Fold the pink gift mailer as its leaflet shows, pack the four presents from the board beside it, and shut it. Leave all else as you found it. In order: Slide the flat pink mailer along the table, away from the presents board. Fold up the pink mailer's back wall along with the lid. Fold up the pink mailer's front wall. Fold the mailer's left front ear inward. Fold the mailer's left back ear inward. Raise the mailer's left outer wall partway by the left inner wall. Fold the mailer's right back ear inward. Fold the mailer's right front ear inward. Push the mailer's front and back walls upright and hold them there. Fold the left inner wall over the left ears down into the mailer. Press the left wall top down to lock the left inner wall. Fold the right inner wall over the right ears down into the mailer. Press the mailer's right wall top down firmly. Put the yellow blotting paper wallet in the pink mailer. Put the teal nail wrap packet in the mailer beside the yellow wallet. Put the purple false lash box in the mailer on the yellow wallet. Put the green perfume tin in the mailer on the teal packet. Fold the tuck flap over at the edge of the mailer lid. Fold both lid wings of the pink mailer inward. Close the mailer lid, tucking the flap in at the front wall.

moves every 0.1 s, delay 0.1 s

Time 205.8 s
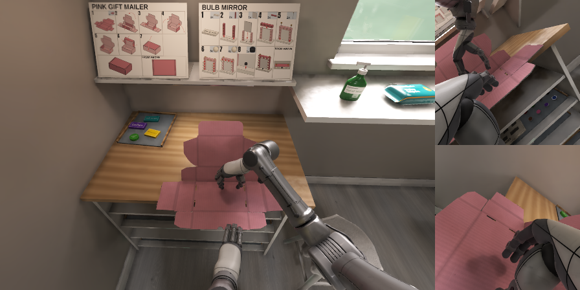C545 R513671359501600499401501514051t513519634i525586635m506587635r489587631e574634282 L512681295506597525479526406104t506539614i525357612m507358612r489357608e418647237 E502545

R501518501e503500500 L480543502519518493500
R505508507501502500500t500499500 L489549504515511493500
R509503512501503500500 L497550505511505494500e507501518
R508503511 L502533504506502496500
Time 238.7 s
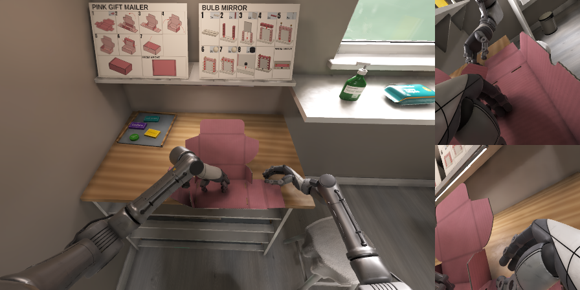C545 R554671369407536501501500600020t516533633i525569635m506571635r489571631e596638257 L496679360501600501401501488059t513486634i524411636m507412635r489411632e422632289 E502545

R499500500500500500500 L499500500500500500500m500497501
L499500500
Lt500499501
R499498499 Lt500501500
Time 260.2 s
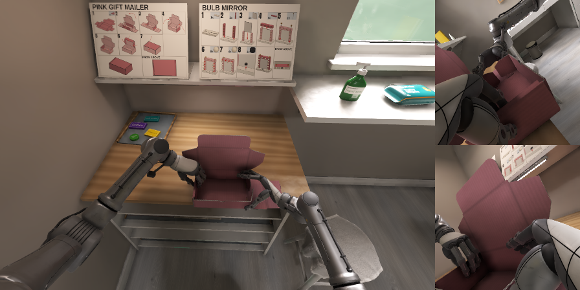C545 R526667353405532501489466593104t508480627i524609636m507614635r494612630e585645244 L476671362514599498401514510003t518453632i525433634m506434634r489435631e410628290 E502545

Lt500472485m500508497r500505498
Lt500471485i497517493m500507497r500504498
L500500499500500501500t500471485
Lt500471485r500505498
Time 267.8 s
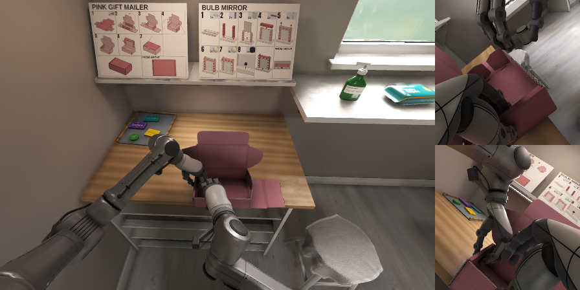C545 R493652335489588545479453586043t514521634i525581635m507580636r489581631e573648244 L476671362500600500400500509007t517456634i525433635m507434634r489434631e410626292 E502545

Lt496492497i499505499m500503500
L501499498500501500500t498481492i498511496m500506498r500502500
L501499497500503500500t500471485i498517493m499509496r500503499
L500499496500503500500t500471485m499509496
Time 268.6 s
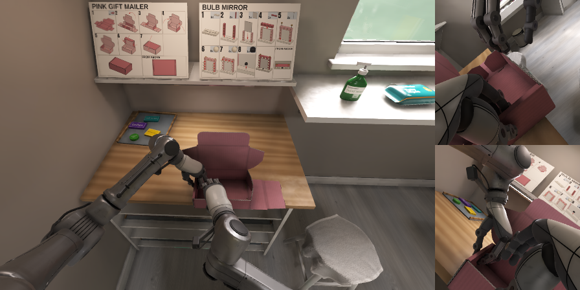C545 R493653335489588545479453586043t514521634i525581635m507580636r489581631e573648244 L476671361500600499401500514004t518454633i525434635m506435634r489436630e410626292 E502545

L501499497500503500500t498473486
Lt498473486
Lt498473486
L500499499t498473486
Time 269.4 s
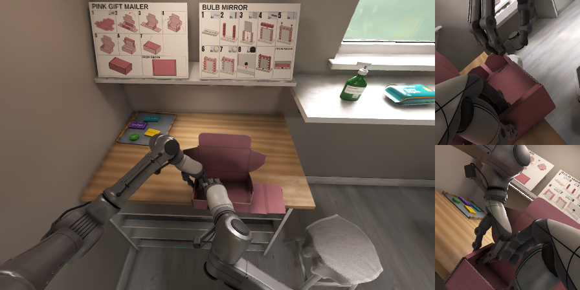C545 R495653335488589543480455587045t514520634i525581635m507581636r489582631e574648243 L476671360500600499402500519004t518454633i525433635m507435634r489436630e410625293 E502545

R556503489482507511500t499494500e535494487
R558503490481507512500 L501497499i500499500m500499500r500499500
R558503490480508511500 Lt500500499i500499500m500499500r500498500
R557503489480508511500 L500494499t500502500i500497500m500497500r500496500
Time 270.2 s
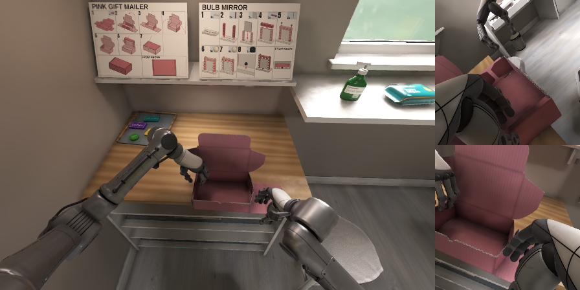C545 R539656325463593499507504600059t512513634i525589635m507588636r489589631e603639232 L477660360500600500402500517030t515469633i525422635m507424634r489425631e409623294 E502545

L541487495500487500500m500496501e526510500
L549508495500484500500i500501500e533517495
R500500499500500500500 L540530495500488500500m500501500e529518489
L523544497500493500500i500503500
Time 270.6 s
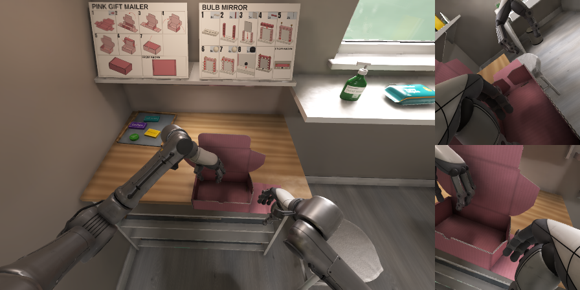C545 R540656325463593498507505600059t512513634i525589635m507588636r489589631e605638231 L494658358500600499400500499045t514479634i525416636m507418636r489419632e417626294 E502545

L509548498
L503545498i500502500
L500535498
L499523498
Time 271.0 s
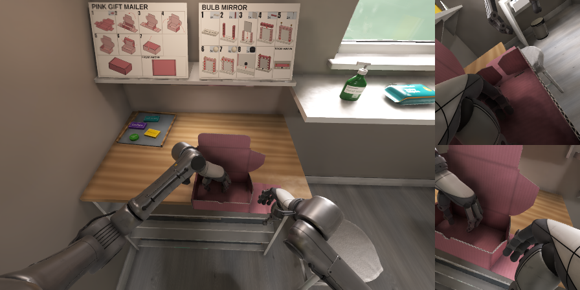C545 R540656325462593498507505600059t512513634i525589635m507588636r489589631e605638231 L498677358500600498400500495044t514479634i525419636m507419635r489419632e424631290 E502545

L499510499
hold
hold
Li500499500
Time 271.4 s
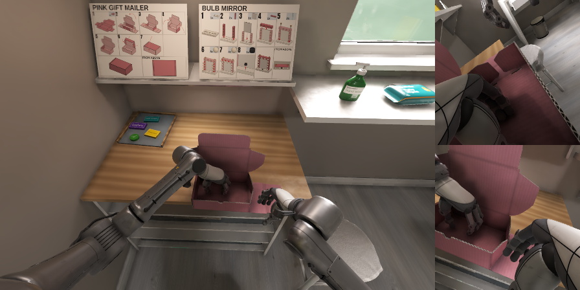C545 R540657325462593498507505600059t512513634i525589635m507588636r489589631e604639232 L498679359500600499400500495044t514480634i525420635m507420635r489419632e424632290 E502545

L498509499
hold
R499499501
Lm499499501
hold
Li499498500
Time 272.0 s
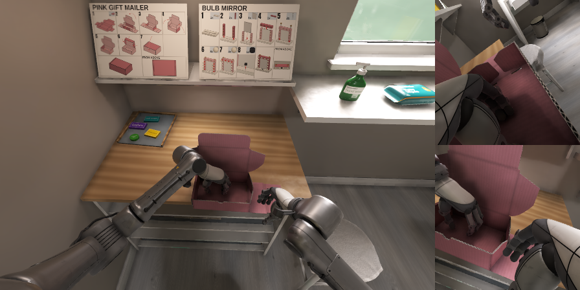C545 R540656326462593498507505600059t512513634i525589635m507588636r489589631e604639233 L498679359500600500400500495044t514480634i525420635m507420635r489419632e424632290 E502545

Lt500498500
Li499498501
Re490505497 Lm500499501
Re472513491
Re459518487
Re454517488 Li500498500
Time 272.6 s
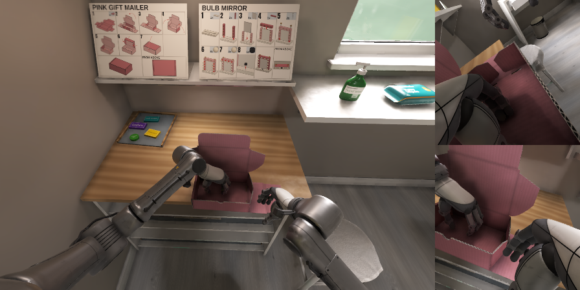C545 R540656326462593498507505600059t512513634i525589635m507588636r489589631e599641231 L498679359500600499400500495044t514480634i524420635m506420635r489419632e424632290 E502545

Re452515490
Re451512492
Re454509494 Li501498501m500499501
Re470505497 Lt500498501
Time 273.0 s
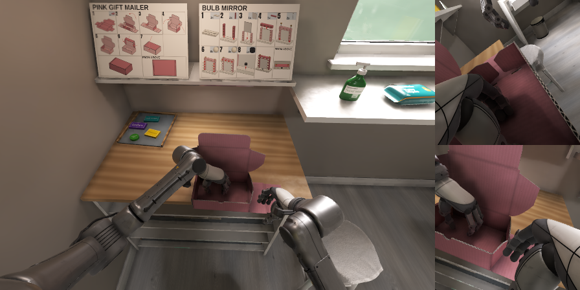C545 R540656326462592498507505600059t512513634i525589635m507588636r489589631e580647226 L498679359500600500400500495044t514480634i524419635m506419635r489419632e424632290 E502545

hold
hold
Lt500498500
hold
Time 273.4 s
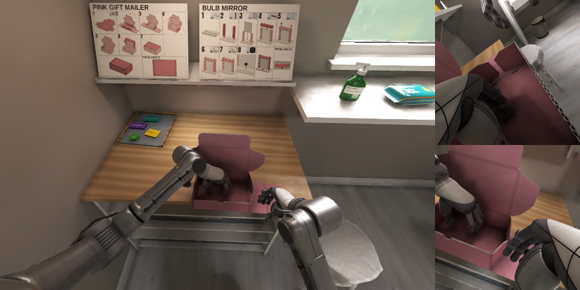C545 R540656326462593498507505600059t512513634i525589635m507588636r489589631e572649225 L499679359500600500400500495044t514479635i525419636m506419636r489419632e424632290 E502545

R502501502500500503500t500499500m500501500e507499500
R512507511502500515500t499496500i500504501m500504500r500504500e529495495 Li500498500
R523513520503500527500t499492500i500508501m500508500r500508500e538492490
R529515524504501534500t498490500i500510500m499510500r500510500 Lt500499500
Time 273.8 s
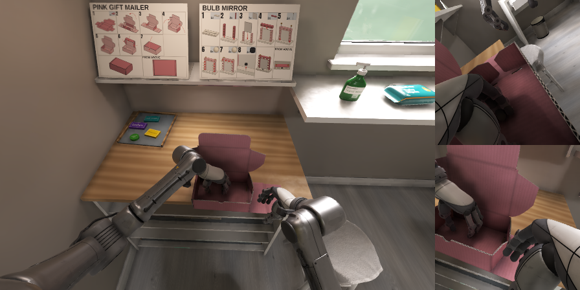C545 R542657328455589499506504600061t512512634i525590635m507590636r489590631e578648224 L499679359500600500400500495044t514478634i525419636m507419636r489419632e425632290 E502545

R530515525505502536500t498490500i500510500m499510500r500510500
R528516527505502536500 L498509499500500500500
R521518531504503533500e512498519
R502522541503503523500e494503535
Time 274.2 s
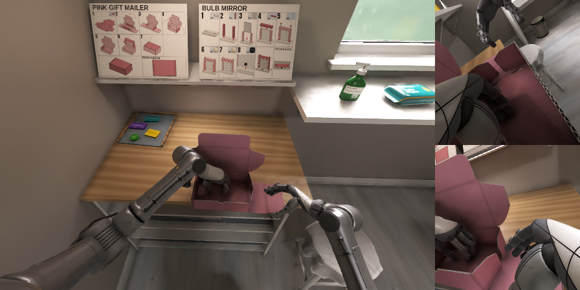C545 R551663338418557503505502600085t510501634i525602636m506601636r489602631e590645224 L498679359500600500400500495044t514479634i525419635m506419635r489419632e424632290 E502545

R482525544502502513500e481506542
R470517530501501505500 Li501498500
R468507512
R468501503
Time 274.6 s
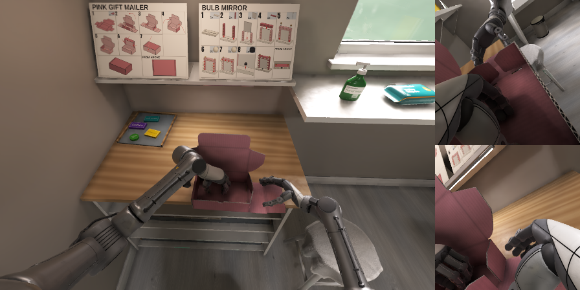C545 R546671353407536506506500600086t510500634i525603636m506602636r489603631e585646238 L498678358500600500400500495044t514479634i525420635m507420635r489419632e424632289 E502545

R468501502e489502501
R469501502e496500502 Lt500498499
R468501502e494501503 Li500499500
R467501502t500505500i500498500m500499499e495501504
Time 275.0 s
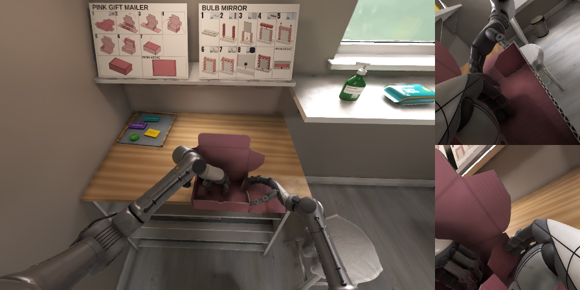C545 R534672355407536507507500600087t510499634i525603636m506602636r489603631e581647239 L498679359500600500400500495044t514479634i525419635m507419635r489419632e424632290 E502545

R473500502t500512501i500495501m500496500e498500504 L498509499m500498501
R500499500t500518500i500490501m501496500 Lt500498500m500499500
R527499498t500510500i500493500m501499500 Lt500493500i499503500m500502500
R543498497t499500499i500499499m500502500 Lt501488499i499507500m500504500
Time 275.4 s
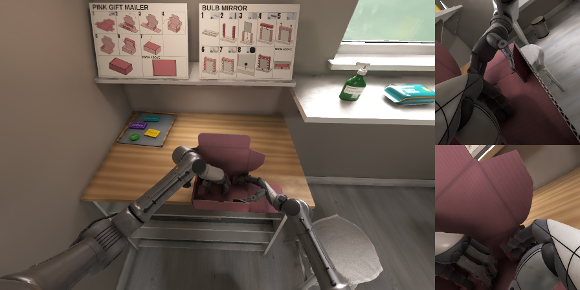C545 R526672355407536507507500600070t512511635i525597637m506597635r489603631e581647239 L499679359501600500400501495044t514479633i525419635m506419635r489419632e425632289 E502545

R544497495t498492500i500504499m500503500 Lt501481497i499511499m500506499
R543494486t498491500i500505500m500503500 Lt501482497
R539490473t499492499i500503499m500499500r500496500 Lt500492498i499507499m500501499
R530485457t499491499i500505499m500502500r500499500 Lt498514503i500498501m500496501r500501500
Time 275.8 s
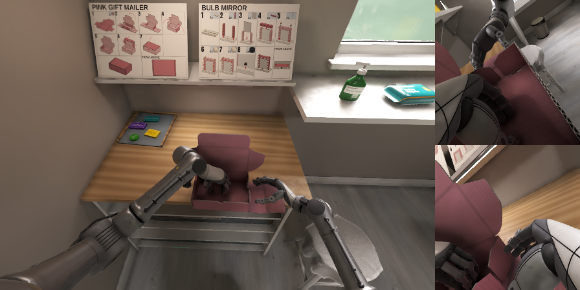C545 R543670352407536507507500600073t512509635i525597636m506600635r489603631e592644236 L499679358501600500400501495025t516465632i525423635m506424634r489419632e424632289 E502545

R520484451t499493499m500503500r500501500 Lt497516503i500495501m500495501r500500499
R509489467 Lt498514502
Lt497514502i500495501m500497501
Rt500499500 Lt497515502m500497501
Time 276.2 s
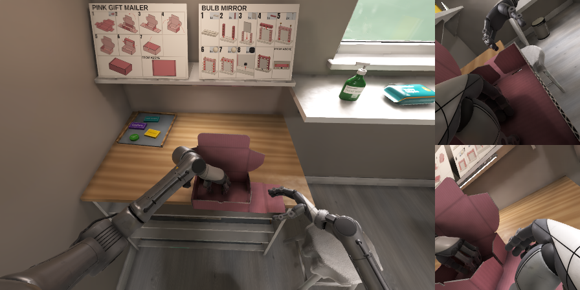C545 R553665336407537507508500600085t510500634i525602635m506602635r489603631e599640220 L499679359501600500400501495033t515470632i525421635m506421635r489419631e424632290 E502545

R499500501 Lt497515502i500496501r500500501
R503502496500502501500t500502500i500496500m500498500r500498500 Lt497516502i500495501
R518513479501511502500t501506500i500493500m500494500r500494500 Lt497517502
R531525465501519503500t501509500i500490500m500491500r500491500e476500446 Lt497518502i500494502
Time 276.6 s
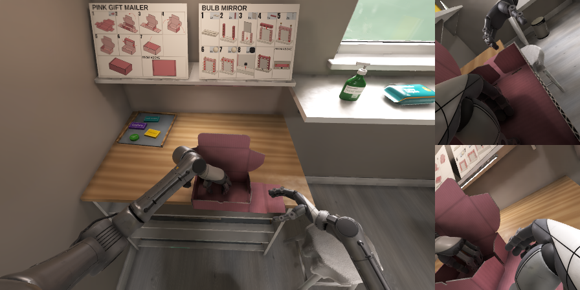C545 R553665335407536508508500600086t510500634i525601635m506602635r489603631e599640218 L499679359501600500400501495036t515473633i525421635m506420635r489419631e424632289 E502545

R531534463501519504500t502511500m500489500r500490500e471500451 Lt497519502m500497502
R523539474501515503500t501505500i500494500m500495500r500495500 Lt497519501
R512543490500508501500t501504500i500496500m500495500r500495500 Li501493501
R502540501t500504500i500496500m500499500
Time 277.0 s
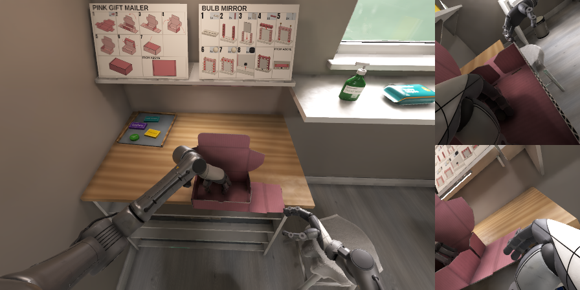C545 R566678324410531531532499595064t512511634i525591635m506591635r489592631e589640201 L499679359500600500400500495047t513482635i524421636m506418636r489419632e424632290 E502545

R494524508t501516499i500491500m500495499 Lt499506499m500499500
R488508511t500501500i500500501m500499500 Lt500503500i501493500
R486500513i500502500m500499500 Lt500501500
R487496512 Lt500497500m500500501
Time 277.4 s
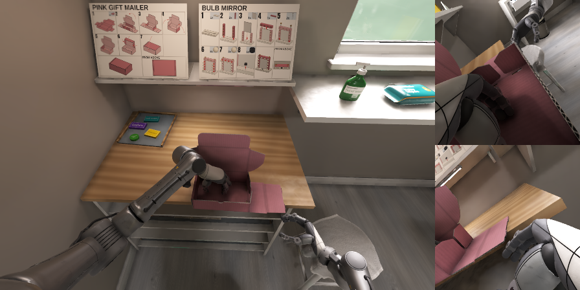C545 R564689325411531533534500594050t514520634i525584635m506588635r489590631e586643206 L499679359501600500400501495054t512490634i525420636m507418635r489419632e424632290 E502545

R490483508504497498500 Lt501496500
R493469505509494496500 Lt501494500
R495463505513491493500 Lt501492500m500502500
R495465507516489492500 Lt502490500
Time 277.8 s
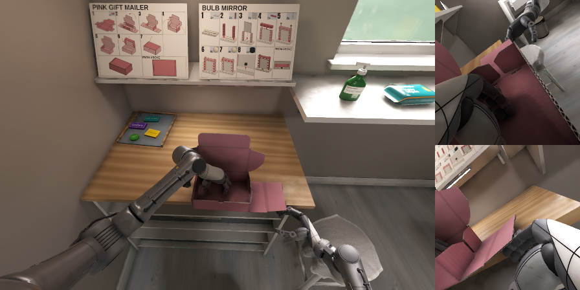C545 R560682329410532531530493595059t512513634i524588635m506588635r489590631e586643207 L499679359501600500400501495055t512489634i525419635m507417635r489419632e424632290 E502545

R493471510520485490500 Lt502488500m499503500
R492477512523483489500 Lt502487500
R492481514525482488500i501502501 Lt502486499m499504500
R490483515525481488500 Lt503485499i500497500
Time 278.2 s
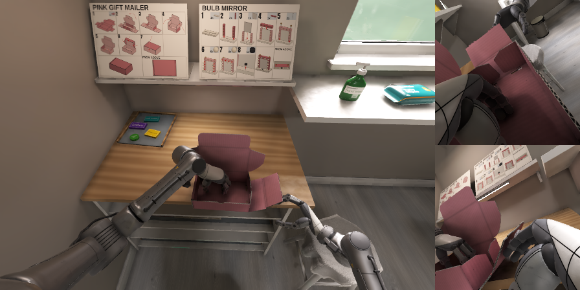C545 R558670333410538522508464593058t512513634i524587635m506588635r489590631e591643215 L498679359500600500400500495054t512487634i525417635m506418635r489419632e424632290 E502545

R489484517525481488500 Lt503484499
R487484518524482488500i501502500 Lt503485499i500498501
R486485519524482487500 Li499499501
R486486520525482487500 Lt503485498i499500501
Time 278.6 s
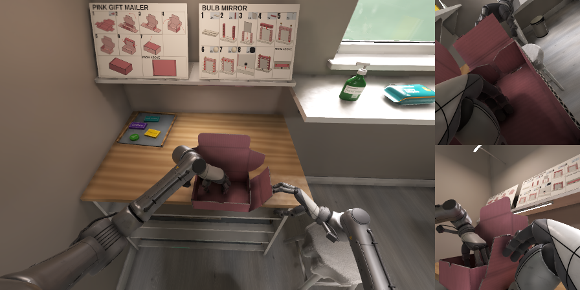C545 R553664339413547514476435572059t512513634i525588636m506588635r489590631e594643231 L498679359500600500400500495048t513483634i526417635m506420635r489419632e424632290 E502545

R484488523525482487500i501503500 Lm501500500
R481489526524482487500 Li499500500m501499500
R478490528523482487500i500502500 Lt500500499
R475492526520484488500 Lt499508501m500498500
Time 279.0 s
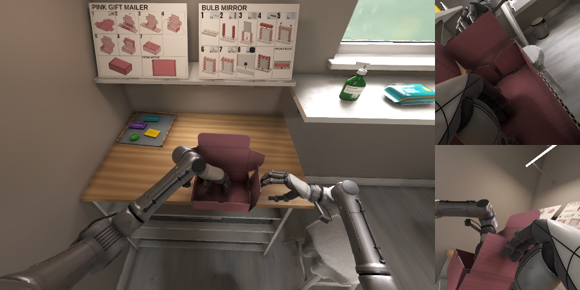C545 R547659348420558512448422535059t512513634i526589636m506588635r489590631e595640251 L498679359501600500400501495032t516469633i525419635m506421635r489419632e424632289 E502545

R471496517512490488500 Lt498510502m500497501
R468500508504496486500i499501500 Lt498512502
R470503502498500479500 Lt498513502m500497501
R475504501495501472500 Lt497515502i500497501m500496501
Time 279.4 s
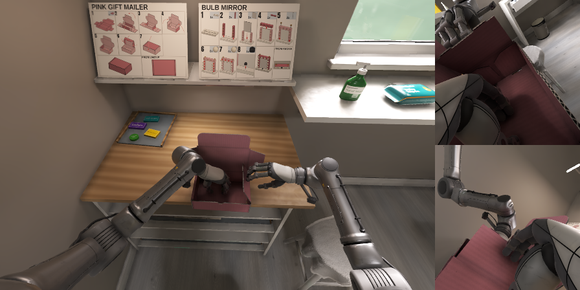C545 R536658356430570511431429511059t512513634i525588636m506588635r489590631e593637265 L499679358501600500400501495033t515470633i525420635m506421635r489419632e424632289 E502545

R482505501495501468500 Lt497515502
R488506502496500467500 Lt497516502
R492512502496497469500 Lt497516501m500497501
R495517502497495472500i500500499 Lt497517501i500496501
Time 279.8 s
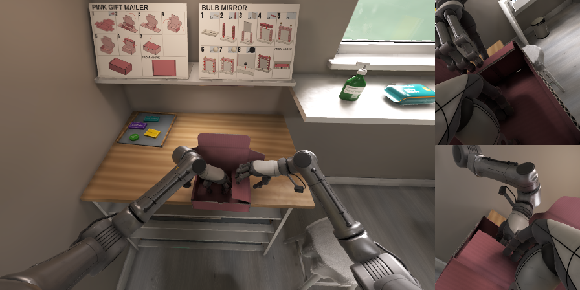C545 R530661356466594505407466515060t512513634i525590636m506589635r489590631e596633271 L499679359501600500400501495038t515474633i525420635m506419635r489419632e424632289 E502545

R500520503498491478500i500499499 Lt497517501
R504519503498490484500i500499500m500501501 Lm500498501
R504512502499493492500
hold
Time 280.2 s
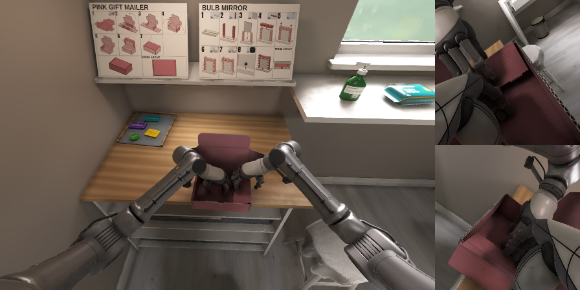C545 R531669357498600500400498504060t512513634i525589635m506589635r489590631e595628282 L499679359501600500400501495045t513480634i525420635m506419635r489419632e424632289 E502545

Ri500499500
Lt498510501
Rt502510500i500501500m500501500r500491500
Rt503521501i500501500r499491502 Lt498509501i500495501
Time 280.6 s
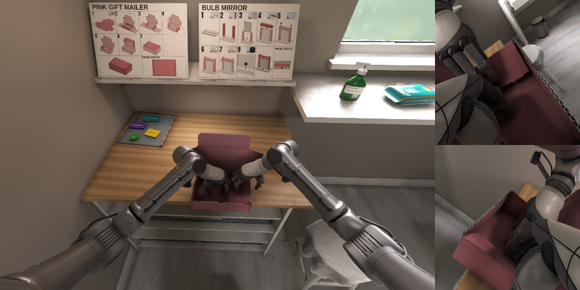C545 R531670357500600500400500502060t512513634i525589635m506590636r489589631e595627283 L499679358500600500400500495046t513481634i525420636m506419635r489419632e424632289 E502545

Rt503518502i500489500m500489500r499493503 Lm500499501
Rt503518501i501489501r498493502 Lt499509501i501495501
Rt502513499r498493502 Lt499508501
Ri501496500m500497500r499491501 Lt499508500
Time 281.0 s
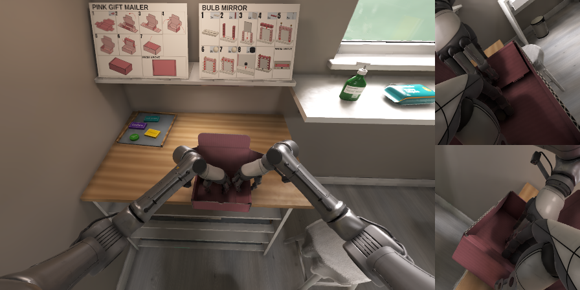C545 R531670357500600500400500502032t516534636i525583636m506583636r488580634e595627283 L499678359500600500400500495045t513481635i525420636m507418636r489419632e424632289 E502545

Rt503516496r500490500
Rt504522494i500498500m500497500r501490499 Li500495500
Rt505525492i500495500m500496500 Lt499506500
Rt505525492 Lm500499500
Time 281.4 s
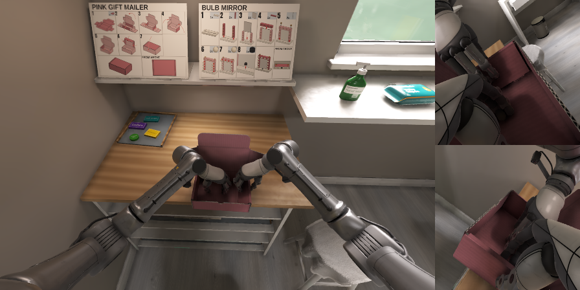C545 R532670357500600500400500502025t517539635i526580636m506580636r487576636e595627283 L499679358500600500400500495047t513482634i525420636m507419636r489419632e424632289 E502545

Rt505524492 Lt499505500m500499500
R496499499500500500500t504521492i500496500 Lt499504500
Lt499503500
Rt500499500i499496499m500498499r501488496 Lt500502501m500499501
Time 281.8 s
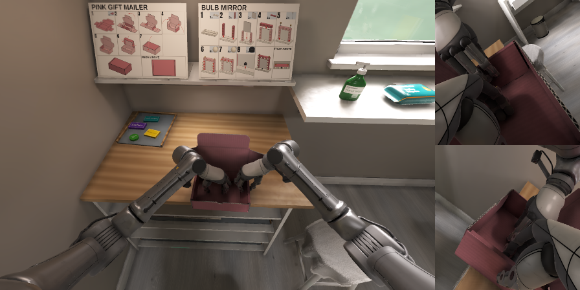C545 R532671357500600500400500502017t517544635i526577636m506577636r487574636e595627283 L498679358500600500400500495047t513483634i525420635m507420635r489419632e424632289 E502545

Rt500499500m500494499 Lt500501501
R496499500
Rt500502499m500495500 Lt500500501
Rm500496500
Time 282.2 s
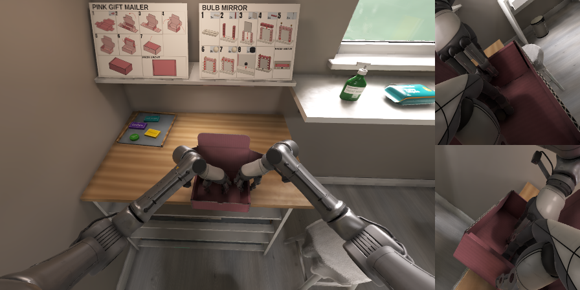C545 R531670357500600500400500502018t516538636i525574635m506572635r488568634e595627283 L499679359500600500400500495047t513482635i525419635m507419635r489419632e424632289 E502545

Rm500495500
Rt502515495i499494499m500498499r501499498 Lt500500499i500497500
Rt504529488i498486496m500495497 Lt500499499
Rt506541479i498480493m500491495
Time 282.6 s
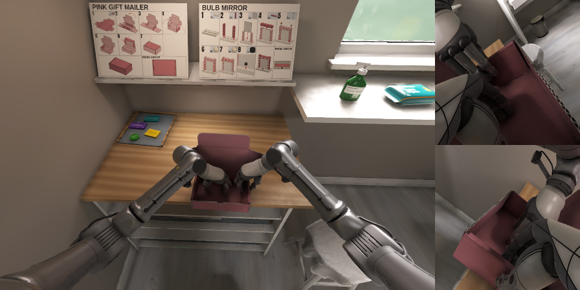C545 R531670357500600500400500502016t516539635i525571635m506570635r489568633e595627283 L499679359500600500400500495047t513482634i525418635m507419635r489419632e424632289 E502545

Rt505540479i498481493m500489495r500496498 Lt500498500
Rt505539480r500492497 Lt500497500i500497501
Rt505538480 Lt501496500i500498501
Rt505538480 Lm499500501
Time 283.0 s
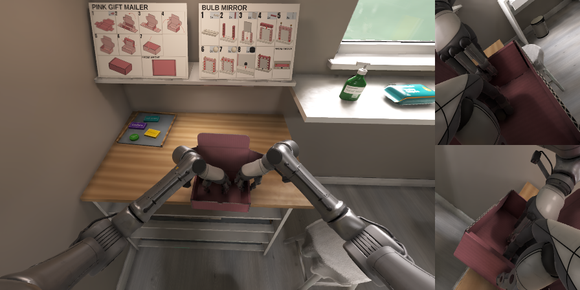C545 R532671357500600500400500502013t517541634i525570634m507570634r489568632e595627283 L498679359500600500400500495047t513482634i525419635m507419635r489419632e424632289 E502545

Rt505538480m499490496 Lt501495500
Rt505538480
Rt505538480 Lt501494500
R500498500500500509500t505538480 Lt501493500
R502498500500500520500t505538480e502508486
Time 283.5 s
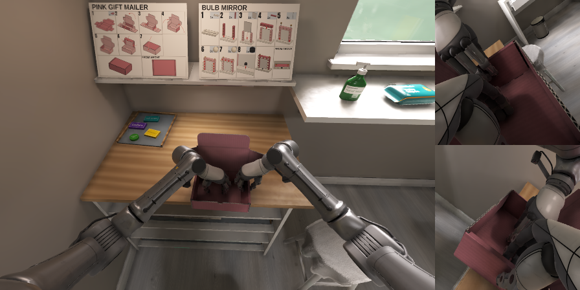C545 R532670357499600500400499502013t517541634i525570634m506569634r489567631e595627283 L498679359500600500400500495047t513482634i525419636m506419635r489419632e424632289 E502545

R502497500501500518500t505538480r500494498 Lt501493500i500499500
R499497500501501509500t504537481 Lt501492500
Rt504536482r500495499
R495496499500500500500t503534482m500494498r500496499 Lt502491499
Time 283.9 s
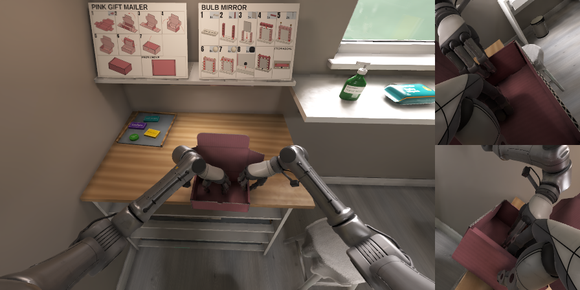C545 R532671357480598501402480502004t518545633i525565633m506565633r489565631e595629278 L498678358500600500400500495047t513482635i525419635m506419635r489419632e423632289 E502545

R493497499500500491500t503534482i498487495r500497499 Lt502490499m501500500
R491498500499500481500t503534482r500499500
R492498500499500483500t503534482 Lt502490499i500499500
Rt503534481
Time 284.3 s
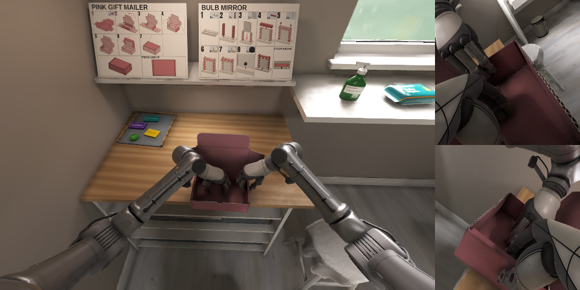C545 R532671357497600500400497502004t518544634i524565633m506564633r489564631e595628281 L498679359500600500400500495046t513481634i525418635m507419635r489419632e424632289 E502545

Rt503535481r500501500 Lt502490499i500500501
Rt503535481 Li500501501
Rt502533483i499488496m500496499 L499509498t502490499m500501501
Rt501526488i499492497m500498499r500499500 L498501498
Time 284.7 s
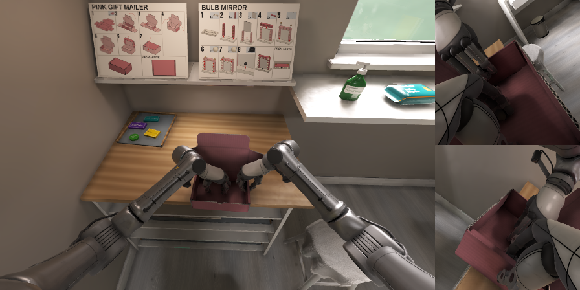C545 R532671357500600500400500502004t518545634i524565633m506564633r489565631e594627283 L498678359500600500400500495042t514478634i525419636m507420635r489419632e424632289 E502545

Rt500520492i500496499m500499500 L498490498m499500500
Rt499515494i500497499m500499500 L497472496500496500500t500502500i500499500
Rt498510496i500497499m500499500r500499499 L496456494501491500500t499507500
Rt497508497 L495449491500486500500t499508501e496502494
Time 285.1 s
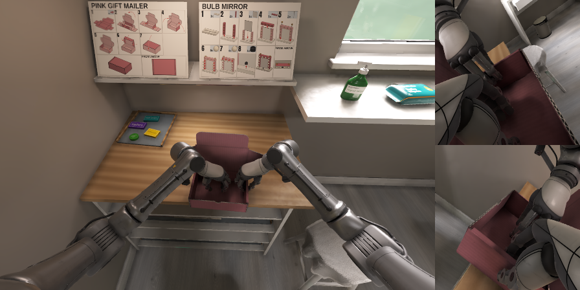C545 R531670356500600499400500502005t518546633i525567634m506567634r489566631e595627282 L498671357500600500400500491037t515472634i525419636m506420635r489419632e423632288 E502545

Rt497507498i500497500m500499500 L495448490500484500500e500502495
Rt497506498i500498500 L496463493500488500500
Rt497506498 L498484497
Rt496507498 L499498499499499501500
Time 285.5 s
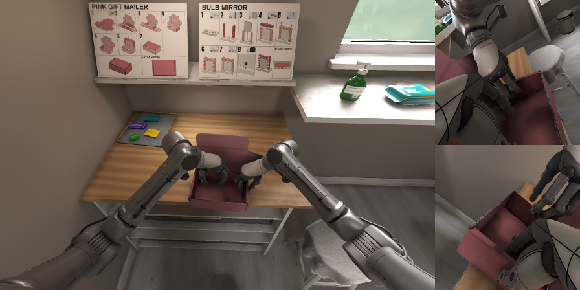C545 R531670357500600499400500502006t518545634i525568635m506567634r489566631e595627282 L496654355501600501404501473044t514479634i525419636m506420635r489419632e421633286 E502545

Rt497506498
Rt497506498 L500499498500499500500
Rt497506498 L499499492503491496500
Rt497506498 L498499484508480492500
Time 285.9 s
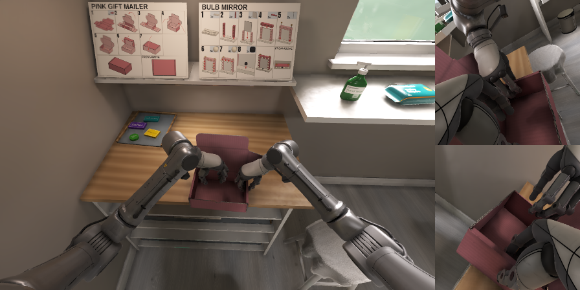C545 R531670357500600499400500502006t518545634i525568635m506567634r489566631e594627282 L496654354500600500404501471044t514479634i525419636m506420635r489419632e421633286 E502545

Rt497506498 L497500478510474489500
Rt497506498 L498500477511472489500
Rt497506498 L498500478511472489500e512522434
Rt497506498 L498500479511472489500e508515438
